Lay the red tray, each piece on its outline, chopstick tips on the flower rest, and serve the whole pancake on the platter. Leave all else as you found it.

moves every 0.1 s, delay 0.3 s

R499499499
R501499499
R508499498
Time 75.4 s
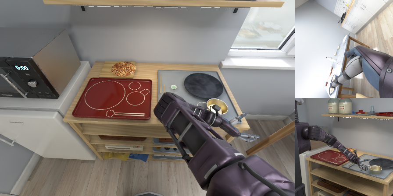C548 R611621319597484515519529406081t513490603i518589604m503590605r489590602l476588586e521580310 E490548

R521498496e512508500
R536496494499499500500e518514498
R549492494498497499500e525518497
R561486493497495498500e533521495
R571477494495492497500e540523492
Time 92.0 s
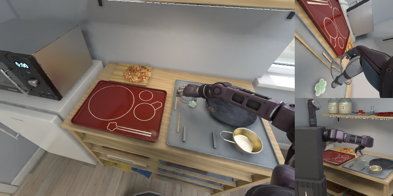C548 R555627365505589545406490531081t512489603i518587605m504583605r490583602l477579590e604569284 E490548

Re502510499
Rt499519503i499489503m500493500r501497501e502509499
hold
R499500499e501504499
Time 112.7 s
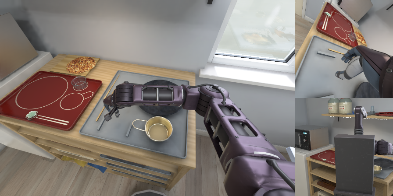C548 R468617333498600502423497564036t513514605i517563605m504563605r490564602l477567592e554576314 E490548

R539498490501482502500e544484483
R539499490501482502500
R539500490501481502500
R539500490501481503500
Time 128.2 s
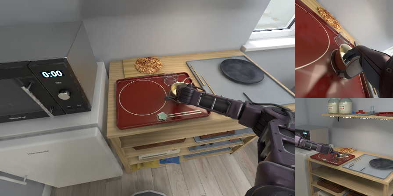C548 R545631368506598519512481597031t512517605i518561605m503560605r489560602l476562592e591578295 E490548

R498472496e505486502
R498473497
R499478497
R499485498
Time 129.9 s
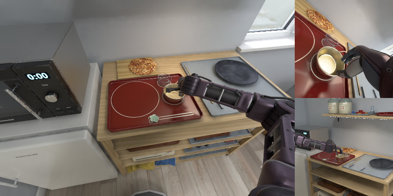C548 R545617367506598519512481597031t512518605i518561605m503561605r489561602l477563592e597572296 E490548

B509441499
B509439499
B509438499
B509438499
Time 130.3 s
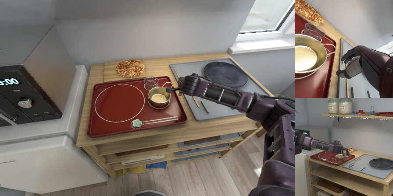C548 R545617367506598519512481597031t512518605i518561605m503561605r489561602l477563592e598572296 E490548

B509439499
B508441499
B508443500
B508447500
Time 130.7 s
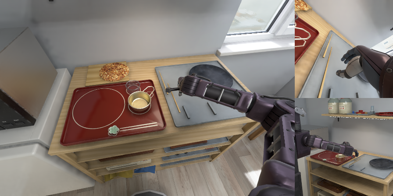C548 R545617367506598519512481597031t512518605i518561605m503561605r489561602l477563592e594572295 E490548

B508452499
B507457499
B505462500
B504468500
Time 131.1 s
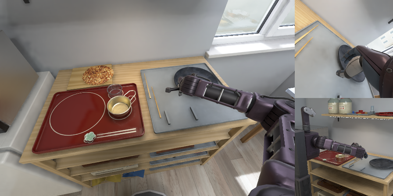C548 R544617367506598519512481597031t512518605i518561605m503561605r489561602l477563592e593572295 E490548

B504475499
B503482499
B501490500
hold
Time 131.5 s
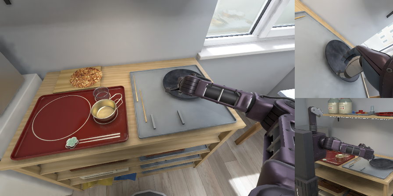C548 R544617367506598519512481597031t512518605i518561605m503561605r489561602l477563592e593572295 E490548

hold
hold
hold
hold
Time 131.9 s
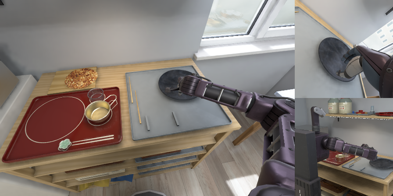C548 R544617367506598519512481597031t512518605i518561605m503561605r489561602l477563592e593572295 E490548

R504500497503498500500t500504499i500499500r500496500l500496500
R508500493507495500500t501514497i500494499m500498500
R514501490512492500500t500504500i500496500m500496500
R518502488514491501500t501512497i500493498m500497499
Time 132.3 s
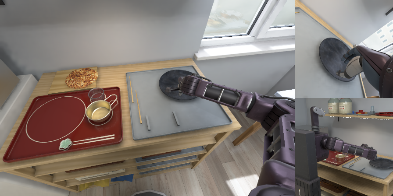C548 R544617367506598519512481597031t512518605i518561605m503561605r489561602l477563592e594572295 E490548

R519502487515490501500t500496501i500500501m500498500
R519502488516489501500i500501500
R519502489515489502500i500502501
R518502489514490502500
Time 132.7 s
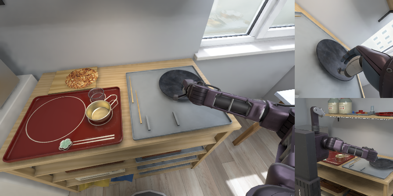C548 R550617364503594533503467594018t513526604i518556605m503558605r489558602l477559592e601571287 E490548

R514502491511492502500
R509501494508494502500
R504501497
hold
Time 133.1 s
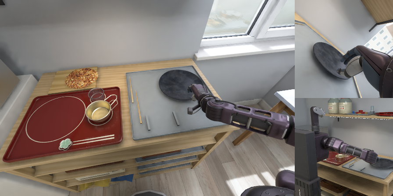C548 R558618360495585553490447584022t513523604i518556605m503557605r489557602l477559592e609569275 E490548

hold
R499499500
hold
hold
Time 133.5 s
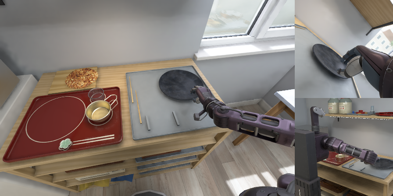C548 R560619359490581558487441580022t513522604i518556605m503557605r489557602l477559592e611569271 E490548

R498508504
R497518509
R496525512
R497525512
R497521511
R497515509
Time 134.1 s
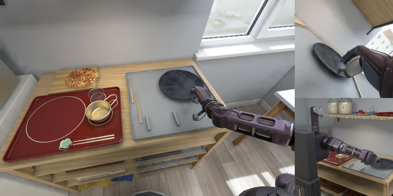C548 R560622361490581558487441580022t513522604i518556605m503557605r489557602l477559592e610571273 E490548

R497509509
R497504509e494503508
R498501510
R498500509
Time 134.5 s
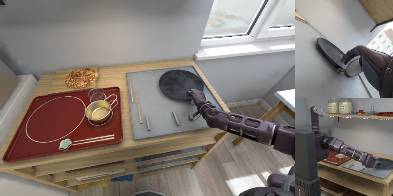C548 R559631365490581558487441580022t513522604i518556605m503557605r489557602l477559592e605578276 E490548

R498500506
Rt500499500
hold
hold
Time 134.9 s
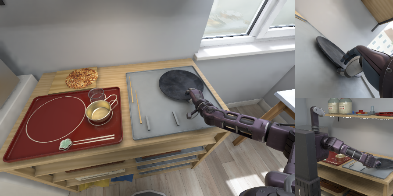C548 R558632369490581558487441580022t513522604i518556605m503557605r489557602l477559592e603580279 E490548

R499500500
Rt500499500i500495500m500496500r500495500l500495500
hold
Ri500495500m500495500r500495500l500495500
Ri500494500m500495500r500494500l500495500
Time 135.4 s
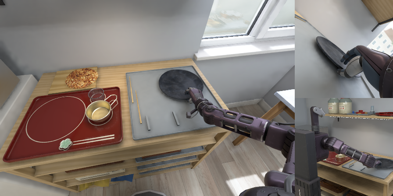C548 R558632370490581558487441580022t513522604i518556605m503557605r489557602l477559592e603580279 E490548

Ri500495500m500495500r500495500l500495500
Ri500494500m500495500r500494500l500495500
Ri500494500m500495500r500494500l500495500
Ri500494500m500495500r500494500l500495500
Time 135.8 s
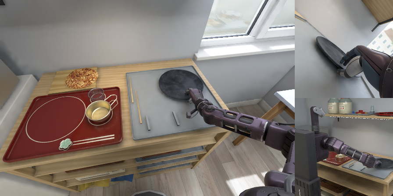C548 R558632370490581558487441580016t513522604i518550606m503551605r489550602l477552592e603580279 E490548

Rm500495500l500495500
Rt500504500i500496499m500499500r500495500l500494500
Rt501518495i499491496m501497498
Rt504532486i498484491m501494495
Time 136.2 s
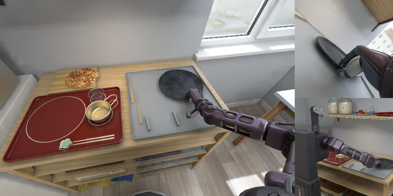C548 R558632370490581558487441580010t513522604i518543606m503545605r489543603l477546592e603580279 E490548

Rt505540478i498479487m501491494r502492496
Rt505538479i498480488m500493496r502491495
Rt505538479i497479488m500492496r502490495l500499500
R499500500499500500500
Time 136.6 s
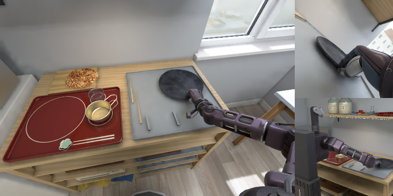C548 R558632370490581558487441580003t513525604i518540605m504542603r489542603l477541592e603580279 E490548

hold
Rr504490495
hold
R500499501
